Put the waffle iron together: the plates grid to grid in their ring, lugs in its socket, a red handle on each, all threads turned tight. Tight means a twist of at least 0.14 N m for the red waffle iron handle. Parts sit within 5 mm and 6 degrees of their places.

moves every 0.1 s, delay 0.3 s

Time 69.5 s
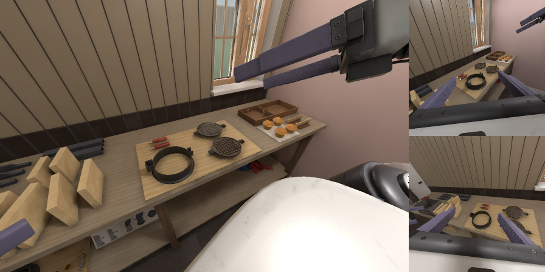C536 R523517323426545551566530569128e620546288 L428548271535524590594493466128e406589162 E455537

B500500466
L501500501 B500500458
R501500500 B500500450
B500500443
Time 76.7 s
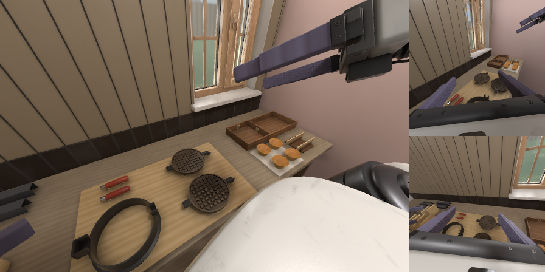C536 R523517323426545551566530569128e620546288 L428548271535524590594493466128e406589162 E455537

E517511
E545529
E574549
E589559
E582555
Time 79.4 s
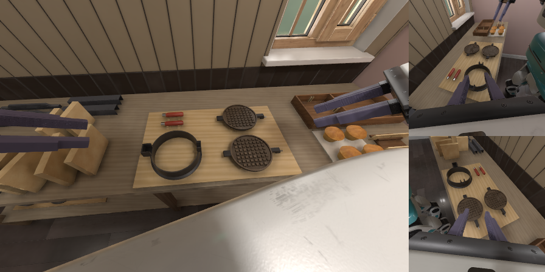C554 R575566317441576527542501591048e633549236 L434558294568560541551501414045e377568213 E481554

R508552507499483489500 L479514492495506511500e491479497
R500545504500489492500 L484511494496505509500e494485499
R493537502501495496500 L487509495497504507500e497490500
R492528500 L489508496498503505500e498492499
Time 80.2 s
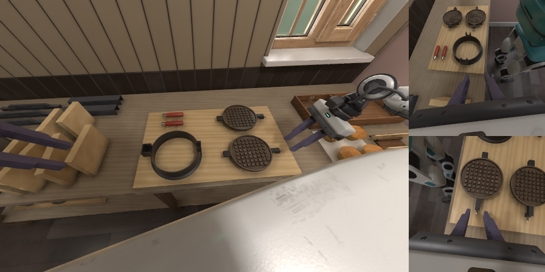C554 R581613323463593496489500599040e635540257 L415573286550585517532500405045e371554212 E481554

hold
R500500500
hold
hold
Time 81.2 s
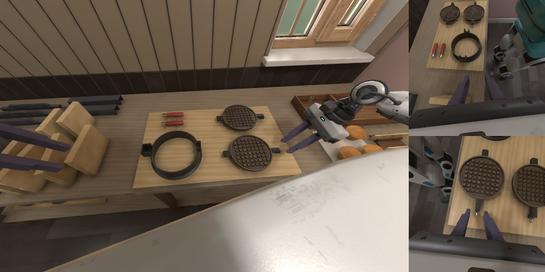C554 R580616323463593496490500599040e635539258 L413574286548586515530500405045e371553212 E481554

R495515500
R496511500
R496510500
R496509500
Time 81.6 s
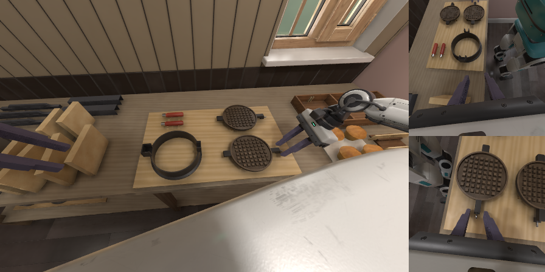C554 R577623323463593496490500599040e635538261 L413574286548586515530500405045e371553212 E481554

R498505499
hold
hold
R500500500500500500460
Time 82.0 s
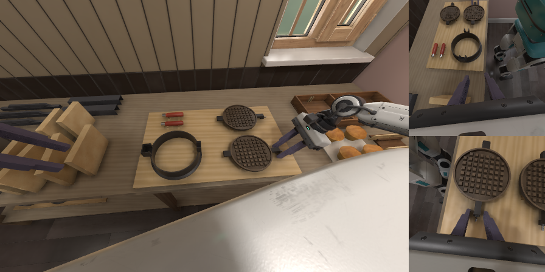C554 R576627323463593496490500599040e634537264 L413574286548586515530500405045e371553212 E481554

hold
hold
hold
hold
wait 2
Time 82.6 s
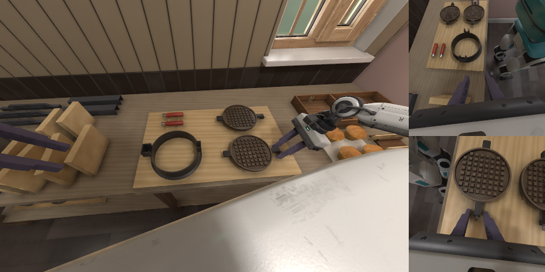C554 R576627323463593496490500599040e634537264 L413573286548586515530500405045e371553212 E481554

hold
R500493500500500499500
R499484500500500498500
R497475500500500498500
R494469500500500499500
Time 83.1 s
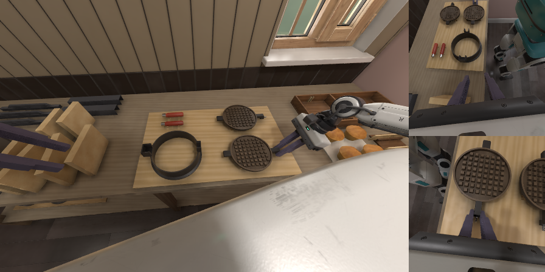C554 R576627323463593496490500599019e634537264 L413574286548586515530500405045e371553212 E481554

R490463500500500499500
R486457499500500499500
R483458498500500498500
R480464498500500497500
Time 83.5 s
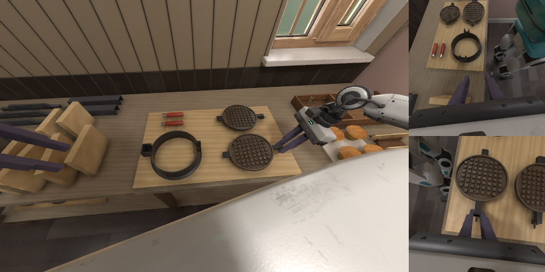C554 R575620323467594496490500599019e634537262 L413573286548586515530500405045e371553212 E481554

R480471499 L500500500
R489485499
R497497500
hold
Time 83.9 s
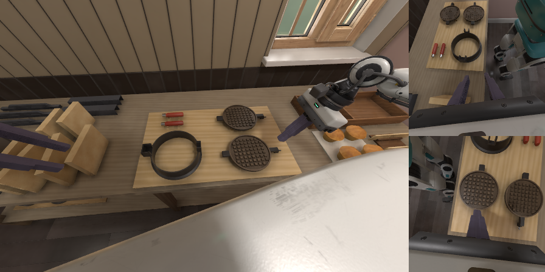C554 R568600322470595498490499600000e634536265 L413573286548586515530500405045e371553212 E481554

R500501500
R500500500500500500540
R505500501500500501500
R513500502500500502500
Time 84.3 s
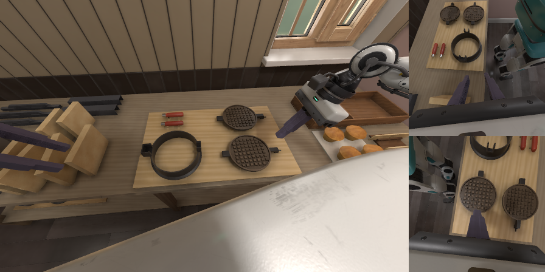C554 R565596322470596497490500600000e633535267 L413573286548586515530500405045e371553212 E481554

R522502502500499504500
R530505502499499505500
R528513502499499504500
R518523502500499503500
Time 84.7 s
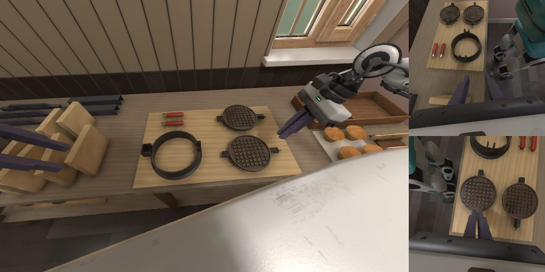C554 R566596323470595497490500600006e634536265 L413573286548586515530500405045e371553212 E481554

R509529501
R503530500e500501500
R500527500e499502504
R500523501
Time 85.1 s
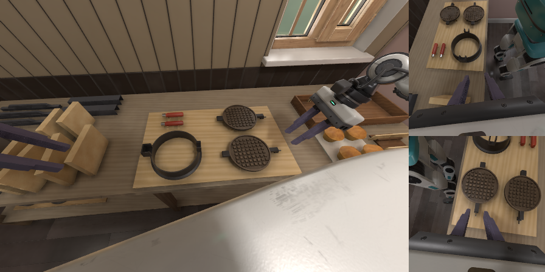C554 R578602324463593496488500599040e635537259 L413573286548586515530500405045e371553212 E481554

R500515501
hold
hold
hold
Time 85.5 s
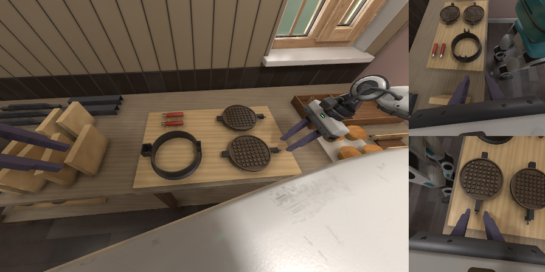C554 R579614324463593496488500599040e635537260 L413573286548586515530500405045e371553212 E481554

hold
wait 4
R498506500
R496513499
R494517499
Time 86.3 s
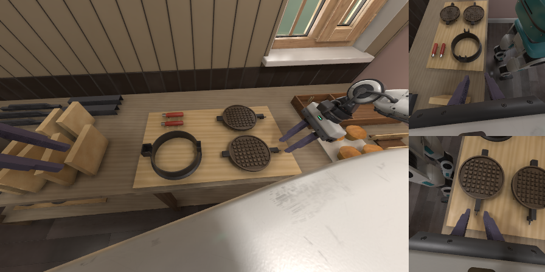C554 R579615324463593496488500599040e635537260 L413573286548586515530500405045e371553212 E481554

R493517500
R494515500
R496511500
R497509499
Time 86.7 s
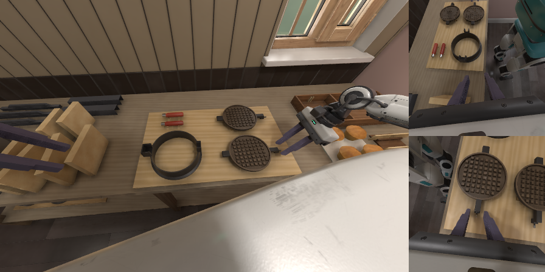C554 R577620324463593496488500599040e635536262 L413573286548586515530500405045e371553212 E481554

R497509499
R498506500
hold
hold
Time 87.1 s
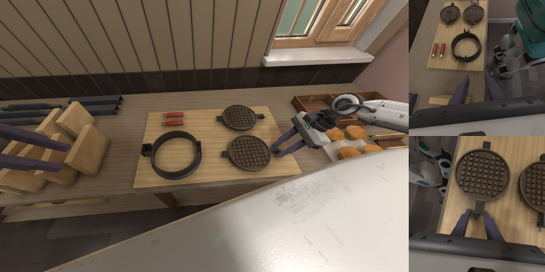C554 R575626324463593496488500599040e634536265 L413573286548586515530500405045e371553212 E481554

R500499499500500500460
hold
hold
hold
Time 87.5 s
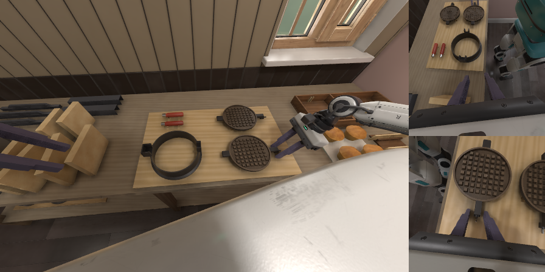C554 R575627324463593496488500599040e634536266 L413573286548586515530500405045e371553212 E481554

hold
hold
hold
hold
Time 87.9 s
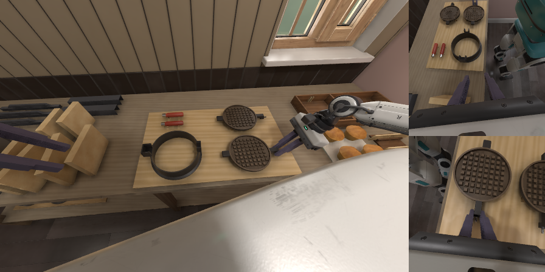C554 R575627323463593496488500599019e634536266 L413573286548586515530500405045e371553212 E481554

R499493500
R499485500500500499500
R497476501500500498500
R494469500500500498500
R490461499500500499500e500504496
R486458499500500499500
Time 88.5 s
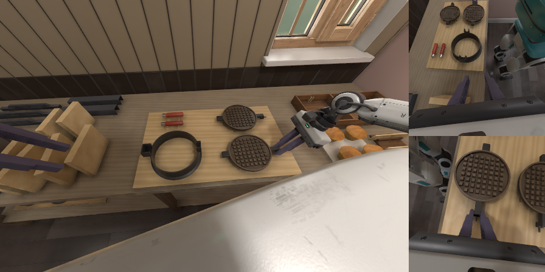C554 R575624323464593496488500599019e634536265 L413573286548586515530500405045e371553211 E481554

R482459499500500499500
R479460498500500498500
R475461498
R472463498500500499500
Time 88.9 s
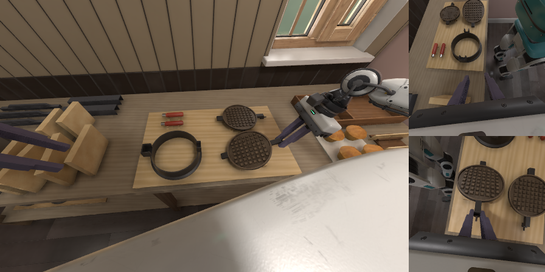C554 R571609323469595496489500599019e634536264 L413573286548586515530500405045e371553212 E481554

R469466497500500499500
R466469497500499499500
R464473497500499499500
R462476496500500499500
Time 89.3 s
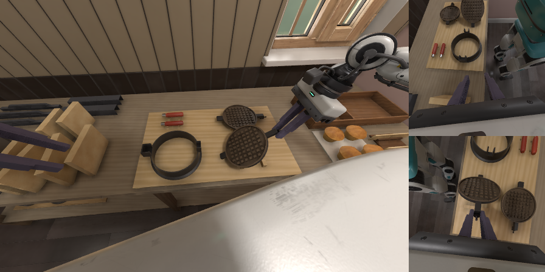C554 R559591322474596497489500599019e632534271 L413573286548586515530500405045e371553212 E481554

R462480496500500499500e481481532
R465483497500500499500e480480529
R468486497500500499500e480483526
R470489497e480484522
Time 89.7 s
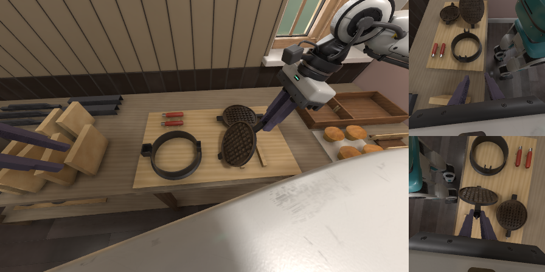C554 R546581320477597497489500599019e626527285 L413573286548586515530500405045e371553212 E481554

R470492498500500500500
R471495498500500499500
R473497498
R477498498500500500500
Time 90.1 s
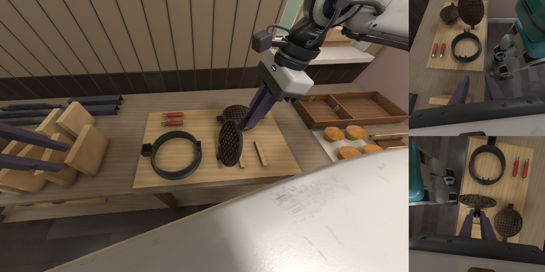C554 R530574318480598498489500599019e616519298 L413573286548586515530500405045e371553212 E481554

R481495498500500500500
R484489499500500500500
R488477500
R490464500
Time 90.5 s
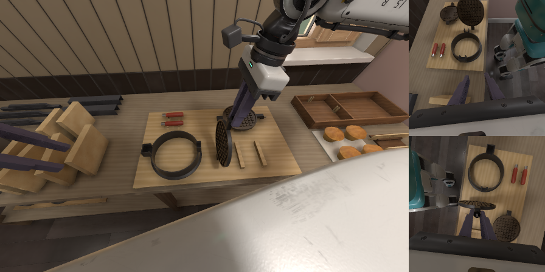C554 R519572317483598498489500599019e606513306 L413574286548586515530500405045e371553212 E481554

R486457500
R480457500501500501500e480477503
R472463501e473476505
R466470501e468479507
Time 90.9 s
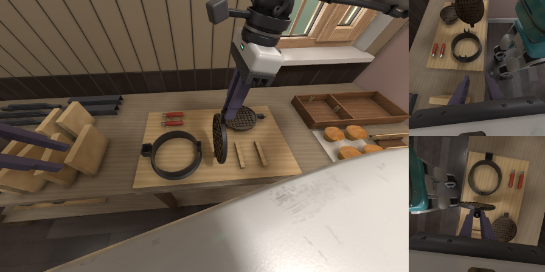C554 R514562317484599497489501599019e599509309 L413573286548586515530500405045e371553212 E481554

R460480500e465483508
R457488500e462487508
R456493500e461491507
R456494500e460492505
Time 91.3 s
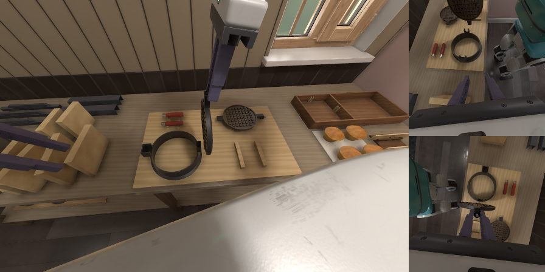C554 R503550317484599497489501599019e587499311 L413573286548586515530500405045e371553212 E481554

R456495500e460493502
R456496500501501501500e459495500
R456498500e459497499
R456499500e460500498
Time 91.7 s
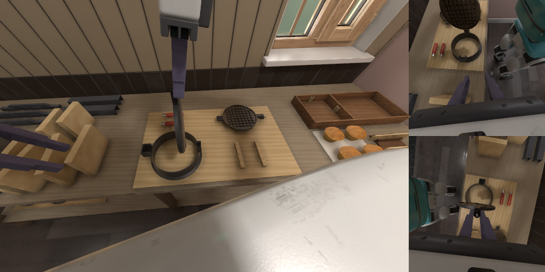C554 R483547316484599498489501599019e568494314 L413574286548587515530500405045e371553211 E481554

R457500500e460502496
R458500500e461502493
R462500500e465502491
R468500500500501502500e470504492
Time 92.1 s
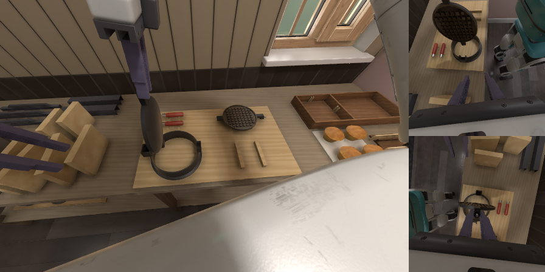C554 R461548316484599498490500599019e549493314 L413574286548586515530500405045e371553212 E481554

R476499501e477504493
R483497501e483502494
R492496500e492500497
Re499499499
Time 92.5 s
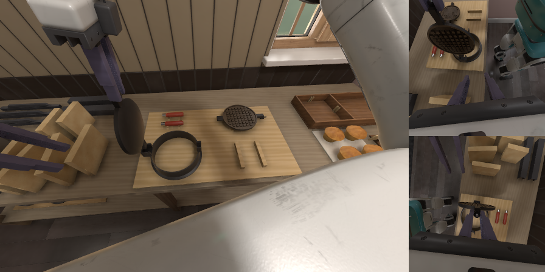C554 R445550316483599498490501600019e532495310 L413573286548586515530500405045e371553212 E481554

hold
R501496500
hold
hold
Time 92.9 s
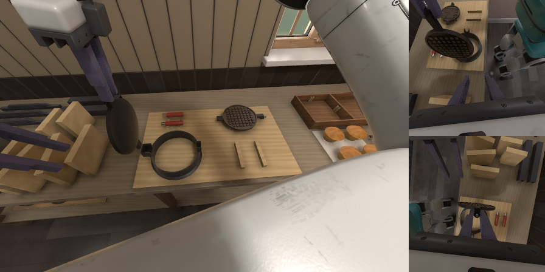C554 R442550316483599498490500600019e527496308 L413573286548586515530500405045e371553212 E481554

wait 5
R501495499
hold
hold
hold
R505497499
R509498499
R511499500
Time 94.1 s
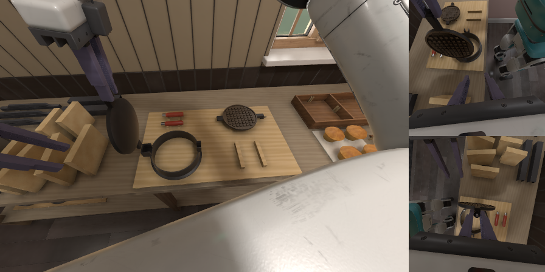C554 R442550316483599498490500600019e527496308 L413573286548586515530500405045e371553212 E481554

R509500500
R505506499
R502511499
R500512499
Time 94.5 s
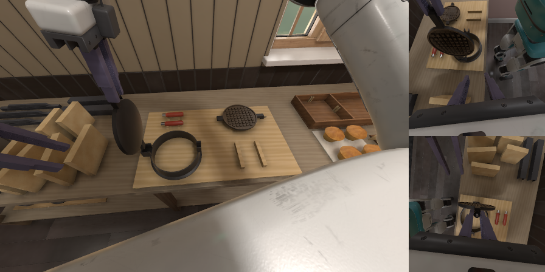C554 R445551316483599498490500600019e531496310 L413573286548586515530500405045e371553212 E481554

R500510500
R500507499
R501504499
R500500499
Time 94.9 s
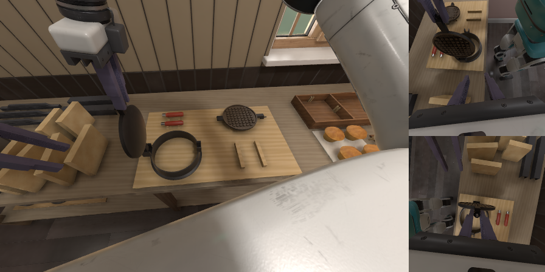C554 R446557316483599498490500600019e532498312 L413573286548586515530500405045e371553211 E481554

hold
hold
hold
hold
R507501500499500503500
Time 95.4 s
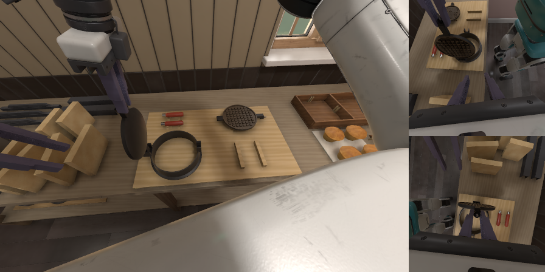C554 R446559316483598498490500600019e533499313 L413573286548586515530500405045e371553212 E481554

R514501501499500505500
R520503501499500505500
R522504501499500505500e531501508
R525505501499499506500e537503507
R529508502499499507500e543508507
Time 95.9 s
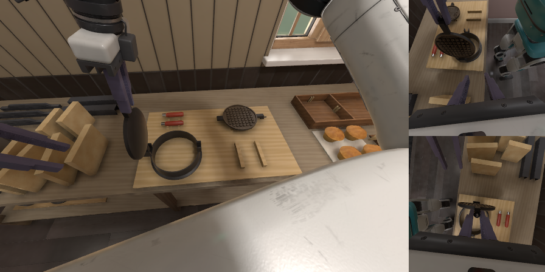C554 R449559316478597498490500600019e539499315 L413573286548586515530500405045e371553212 E481554

R533512503499500509500e550513505
R536515502498500510500
R537519502498500510500
R535521502498500511500
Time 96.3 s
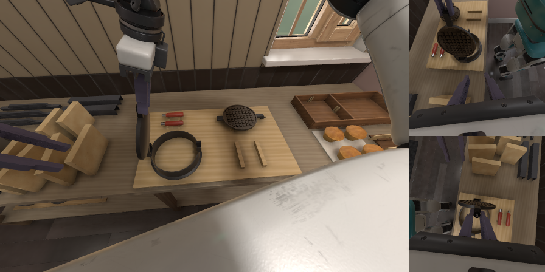C554 R460562317467594497490500599019e557502319 L413574286548586515530500405045e371553212 E481554

R533524502499500511500
R531526502499499511500
R527529502498499512500
R524532502498500512500
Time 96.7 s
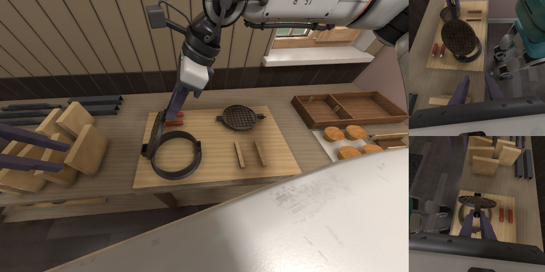C554 R474568319453588496491500600019e584512318 L413573286548586515530500405045e371553212 E481554

R522533502499500512500
R519535501499500512500
R515538501498500511500
R512538501498500511500
